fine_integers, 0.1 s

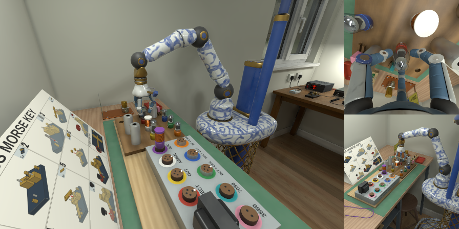R 545 -26 94, -1 -1 -100, 100 1 -1, 44, tips 0 -31 146, 25 15 147, -25 15 147. Base. Camera 698 700 434, -36 -82 -44, -92 39 1
54533,-2602,9446,-22039,-22346,159,4366,0,-3074,14624,2538,1489,14677,-2542,1462,14673,0,0,0

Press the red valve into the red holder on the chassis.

54521,-2556,9461,-22036,-22359,151,2341,0,-2674,14624,2038,1189,14677,-2042,1162,14673,5,10,0
